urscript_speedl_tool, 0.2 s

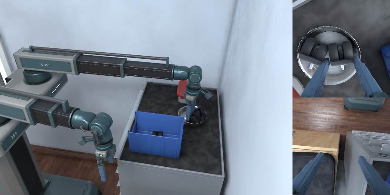R -159 812 646, 0 100 0, 19 0 98, 80. L 223 812 988, 0 100 0, -50 0 -86, 53. Camera 870, 0 58 81, 100 0 0

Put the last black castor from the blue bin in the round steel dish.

speedl(in_tool([0.000, 0.000, 0.000, 0.00, 0.00, 0.00]), a=5) # right
rq_move(0) # right
speedl(in_tool([0.000, 0.000, 0.000, 0.00, 0.00, 0.00]), a=5) # left
rq_move(58) # left
